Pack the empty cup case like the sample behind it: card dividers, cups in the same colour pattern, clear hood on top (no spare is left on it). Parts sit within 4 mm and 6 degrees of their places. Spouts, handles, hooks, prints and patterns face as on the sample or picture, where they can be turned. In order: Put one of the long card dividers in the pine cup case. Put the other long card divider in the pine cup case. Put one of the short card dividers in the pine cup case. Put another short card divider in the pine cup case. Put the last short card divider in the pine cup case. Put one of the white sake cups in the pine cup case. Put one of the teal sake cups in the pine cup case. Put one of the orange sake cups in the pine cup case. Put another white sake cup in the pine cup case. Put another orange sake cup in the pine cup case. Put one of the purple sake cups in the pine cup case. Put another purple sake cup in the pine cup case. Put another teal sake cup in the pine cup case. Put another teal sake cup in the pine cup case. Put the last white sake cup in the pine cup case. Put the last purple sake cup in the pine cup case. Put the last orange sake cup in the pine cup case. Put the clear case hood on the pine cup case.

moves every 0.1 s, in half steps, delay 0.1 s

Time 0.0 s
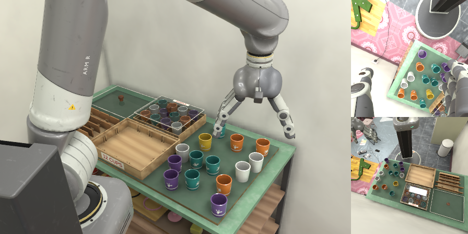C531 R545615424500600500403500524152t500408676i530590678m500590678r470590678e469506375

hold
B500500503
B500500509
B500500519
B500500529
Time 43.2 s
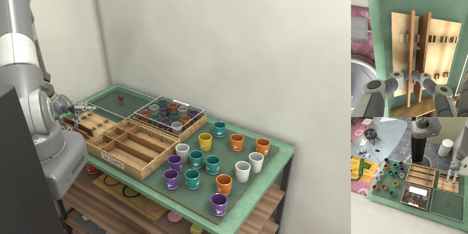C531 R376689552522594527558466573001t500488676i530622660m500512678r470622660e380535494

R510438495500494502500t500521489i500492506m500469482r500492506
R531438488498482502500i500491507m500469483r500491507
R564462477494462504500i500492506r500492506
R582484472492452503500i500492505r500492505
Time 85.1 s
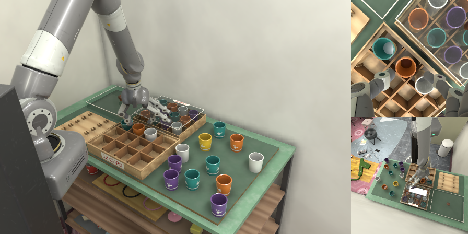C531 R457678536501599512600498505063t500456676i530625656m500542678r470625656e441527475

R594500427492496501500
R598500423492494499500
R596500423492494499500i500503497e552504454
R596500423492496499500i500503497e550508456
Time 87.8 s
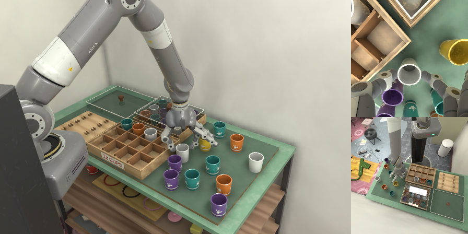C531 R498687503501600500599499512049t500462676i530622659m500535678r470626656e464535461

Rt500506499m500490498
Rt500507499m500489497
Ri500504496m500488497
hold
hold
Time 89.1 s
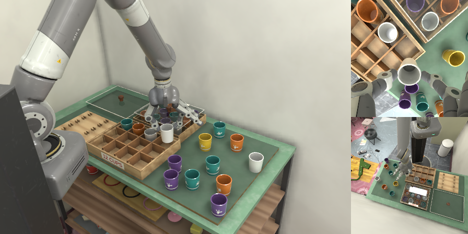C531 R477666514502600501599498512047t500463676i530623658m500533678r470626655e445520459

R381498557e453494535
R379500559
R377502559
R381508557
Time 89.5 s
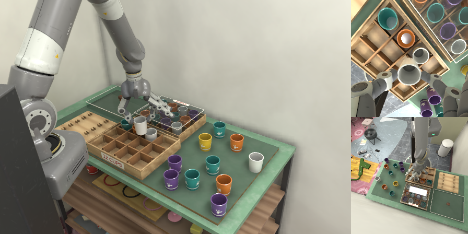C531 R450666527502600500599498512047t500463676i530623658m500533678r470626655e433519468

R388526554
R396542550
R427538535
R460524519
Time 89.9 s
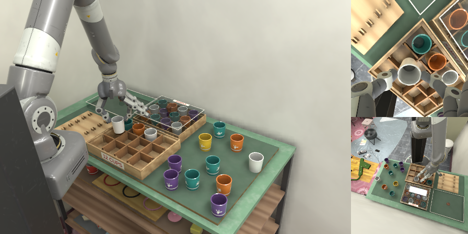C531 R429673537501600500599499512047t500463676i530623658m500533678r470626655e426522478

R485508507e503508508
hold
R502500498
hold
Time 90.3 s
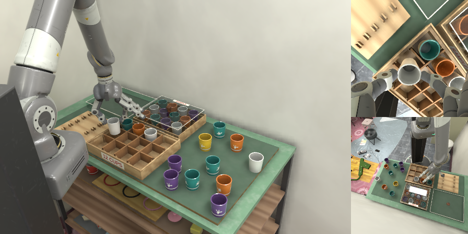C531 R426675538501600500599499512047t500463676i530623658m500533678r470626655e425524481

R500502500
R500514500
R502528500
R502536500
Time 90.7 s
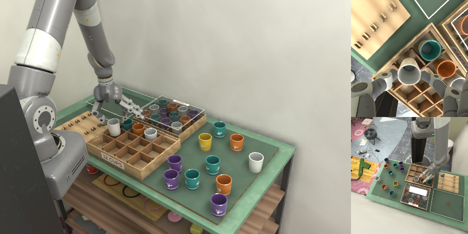C531 R426677538501600500599499512047t500463676i530623658m500533678r470626655e425525482

R500534500
R498526500
R500518500500500500500
R502510498
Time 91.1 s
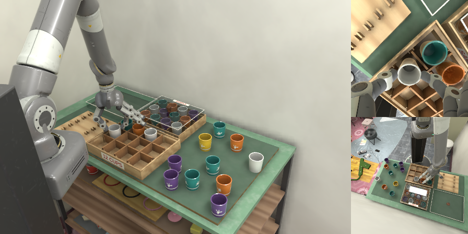C531 R426684538501600500599499512047t500463676i530623658m500533678r470626655e426530487

R502504500
R500502500
hold
hold
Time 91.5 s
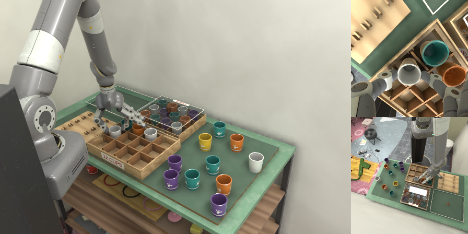C531 R426685538501600500599499512047t500463676i530623658m500533678r470626655e426531488

hold
Rt500501500i500502498m500499500
Rt500501500i500501500m500499500
Rt500499500m500501500
R500498500t500497500m500502500
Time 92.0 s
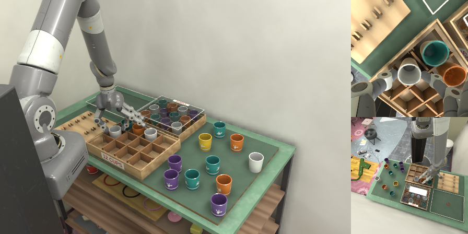C531 R426685538501600500599499512049t500462676i530623659m500535678r470626655e426531488

R500488500t500496500i500500501m500503500
R502476498t500492500m500508500
R511468491t500494500i500501500r500499501
R526468480t500496500m500505500
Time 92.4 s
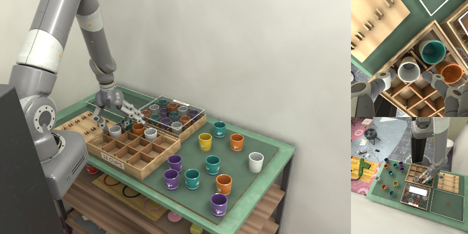C531 R427681538501600500599499512059t500457676i530623659m500540678r470626655e426529486

R553480458i500502498
R581492438r500499501
R598498425
R602500422e558490448
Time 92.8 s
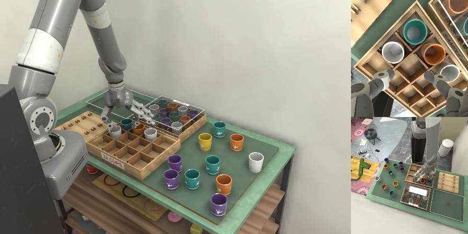C531 R441678527501600500599499512064t500455676i530625657m500543678r470625656e431524478

R602500422e558494446
R602500422e554496448
R602502420
R602500422
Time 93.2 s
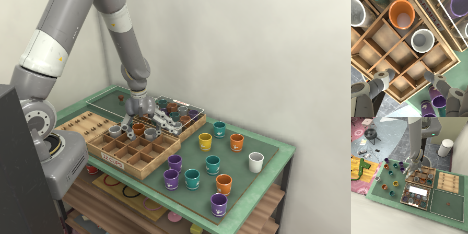C531 R466678507501600501599499512064t500455676i530625657m500543678r470625657e446522463

R602500422
R602500422
R602500422
R602500422e547514439
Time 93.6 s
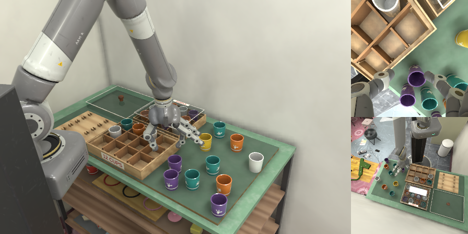C531 R486678492500600500599499512064t500455676i530625657m500543678r470625657e454523453

R602500422
R602500422
R602500422
R602500424
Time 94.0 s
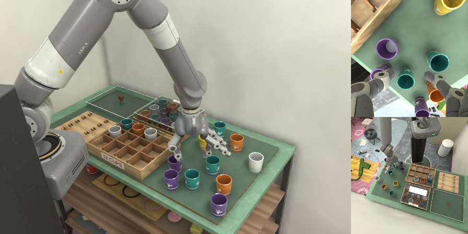C531 R509678474500600500599500512064t500455676i530625657m500543678r470625657e464527440

R598502425
R587508432
R562510453e529526468
R534510475
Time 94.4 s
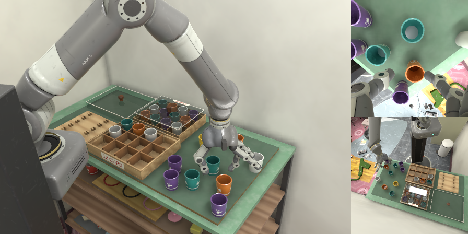C531 R531679457500600500599500512065t500455676i530625657m500543678r470625657e474535428

R513506489
hold
hold
hold
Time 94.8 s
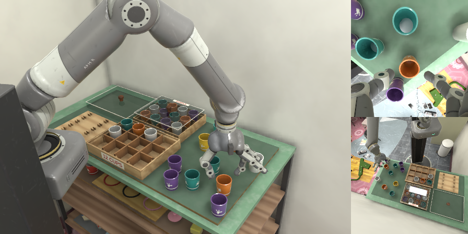C531 R533680456501600500599499512065t500455676i530625657m500543678r470625657e475535427

hold
R500516502
R500530502
R500534500
R500526500
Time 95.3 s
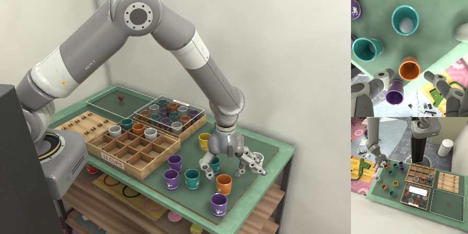C531 R533685456501600500599499512065t500455676i530625657m500543678r470625657e478539428

R498514500
hold
hold
Rt500508500i500501499m500490500r500501499
hold
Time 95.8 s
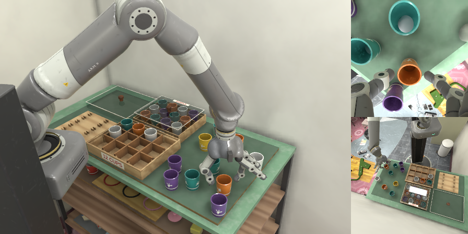C531 R533687456501600500599499512064t500455676i530625657m500543678r470625657e479540428

hold
Ri500501499r500501499
Rt500504499m500496499
Rt500506499m500494499
Rt500507498m500492498
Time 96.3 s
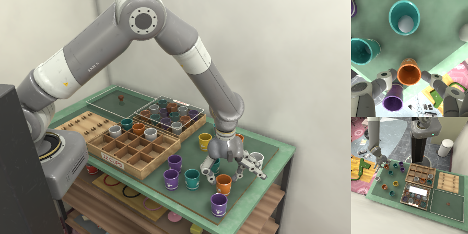C531 R533687456501600500599499512050t500461676i530626656m500535679r470626656e478540428

Rt500508498m500490497
Rt500508498m500489497
Rt500508499m500487497
hold
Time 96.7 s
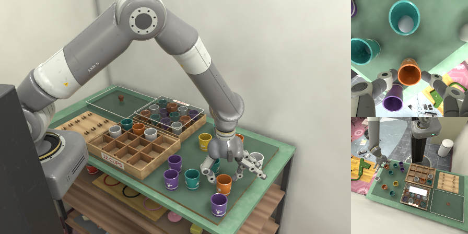C531 R533687456501600500599499512048t500463676i530626655m500534678r470626655e479540428

hold
R500488500
R498470502500498500500
R487440509500488500500
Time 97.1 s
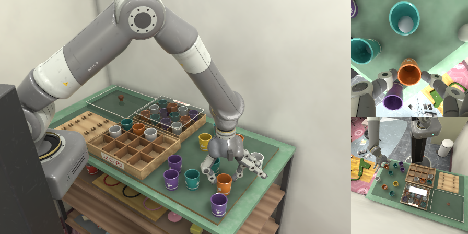C531 R533684456501600500599499513048t500463676i530626655m500534678r470626655e477538428

R475420518500474500500
R449430538500448500500
R424454556500426502500e460462495
R413478566498414502500e470474502
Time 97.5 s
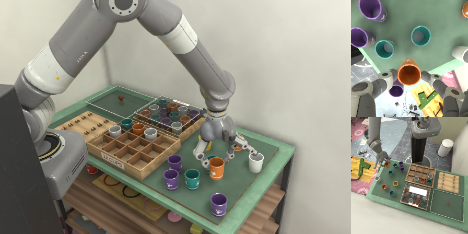C531 R522670464501600501587499549047t500463676i530626655m500534678r470626655e467527426

R411494567500410500500
R408500569500408502500
R408500569500408502500
R408500569500410502500
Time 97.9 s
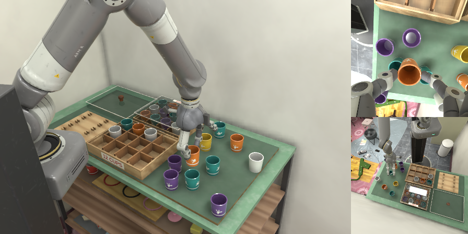C531 R501669480501600501534499594047t500463676i530626655m500534678r470626655e463524430

R408500569500410500500e496498520
R410500569500410500500
R411502567500410502500
R413512566500414502500
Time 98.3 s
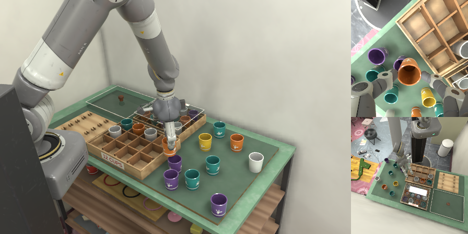C531 R484669493501600501472500596047t500463676i530626655m500534678r470626655e462523434

R421522560500424502500
R447522542502446502500
R470518522502470500500
R489510507502488500500
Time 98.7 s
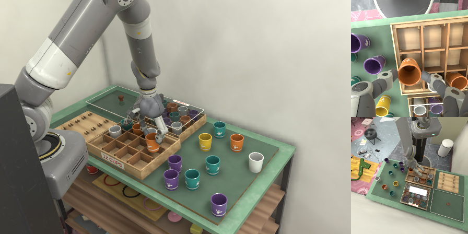C531 R469674505500600500428500569047t500463676i530626655m500534678r470626655e464527444

hold
R500500500
hold
R500502500
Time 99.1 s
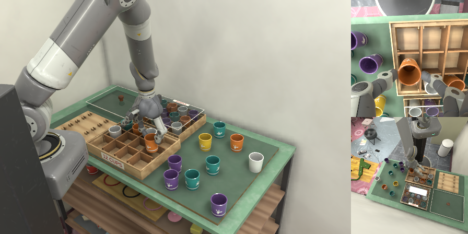C531 R468675505499600501427499568047t500463676i530626655m500534678r470626655e464527444

R500514500
R500528500
R500534502e517524517
R500534500
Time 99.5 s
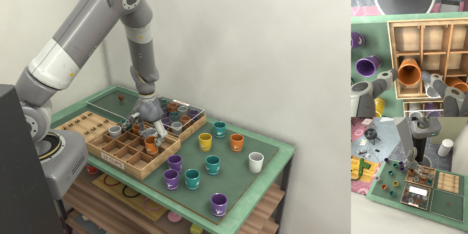C531 R468680505499600501427499568047t500463676i530626655m500534678r470626655e467531447

R500526500
R500518500
R500510500
R500506500
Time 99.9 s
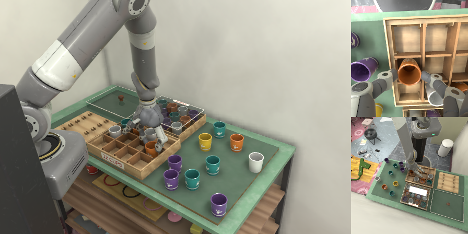C531 R468685505499600501427499569047t500463676i530626655m500534678r470626655e468534450

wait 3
Rt500500499m500499500
Rt500499500m500499500
Rt500499500m500501500
R500498500t500498500m500503500
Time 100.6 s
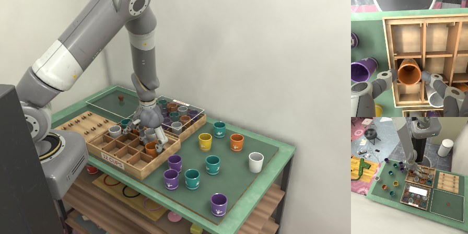C531 R468685505499600501427499568050t500462676i530626655m500535678r470626655e468534450

R500488500t500497500m500504500
R502476498500502500500t500492500m500508500
R509468489500508500500t500494500i500499501m500506500r500499501
R518468475500516500500
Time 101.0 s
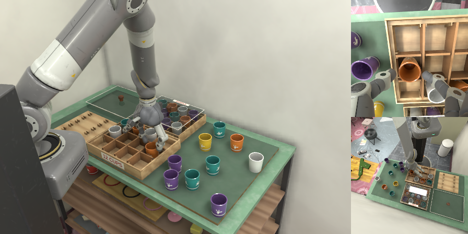C531 R469681504499600501429499570062t500456676i530626655m500541678r470626655e467531447

R544480445500536500500
R564494419500554500500i500499501r500499501
R578500404500564502500
R582500400500568502500e505494436
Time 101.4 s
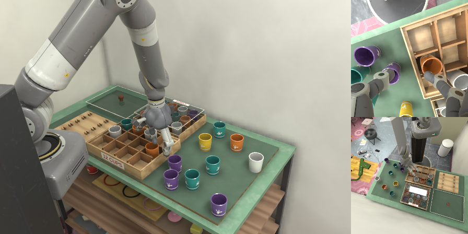C531 R482678488500600501460499592064t500455676i530625656m500543678r470625657e465526435

R582500398498568500500e505496438
R582500398498568500500
R582500400500570500500
R582500398500568500500
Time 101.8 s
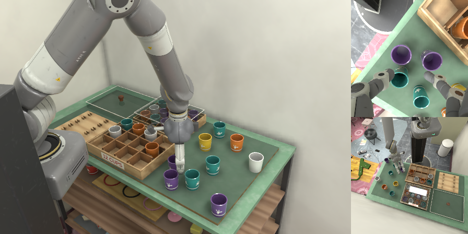C531 R500678465500600501513499599064t500455676i530625657m500543678r470625657e466526422

R582500398498568498500
R580500400498568498500
R578502404498564500500
R571506411500558500500e517522463
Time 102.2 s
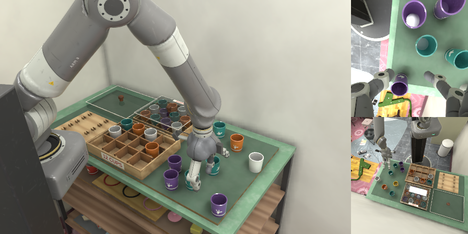C531 R516678446500600501556499583064t500455676i530625657m500543678r470625657e467528415

R549510440500540498500e516520473
R527512466498522498500
R509508489
hold
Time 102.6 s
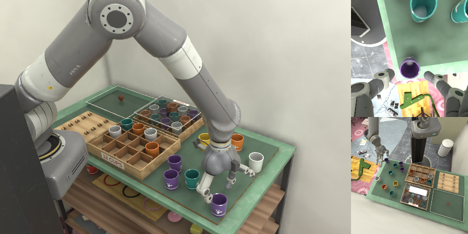C531 R526680434500600501576499564064t500455676i530625657m500543678r470625657e471532408

R500498500500500500500
hold
hold
R500516502
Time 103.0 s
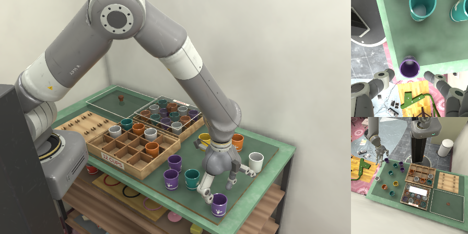C531 R526680433500600501577499564064t500455676i530625657m500543678r470625657e471532408

R500530502
R500534500
R500526500
R498514500
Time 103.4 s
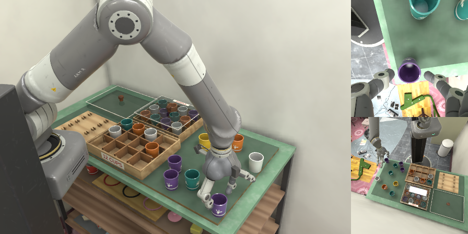C531 R526687434500600501576499564064t500455676i530625657m500543678r470625657e475536409

hold
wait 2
Rt500508500i500501499m500490500r500501499
hold
hold
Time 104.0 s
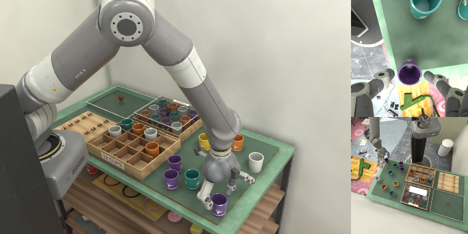C531 R526687434500600501576499564062t500456676i530625657m500541678r470625657e475536409

Ri500501499r500501499
Rt500503499m500496499
Rt500505500m500495499
Rt500506499m500493498
Rt500507499m500492498
Rt500508499m500490498
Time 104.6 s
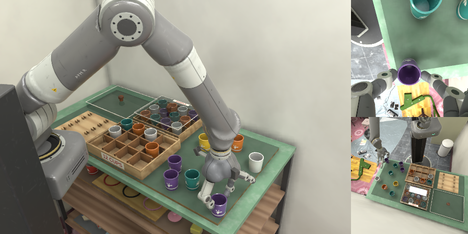C531 R526687434500600501576499564048t500463676i530626655m500534678r470626655e475536409

Rt500508498m500489497
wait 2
R500488502
R498470506
R484442527500504500500
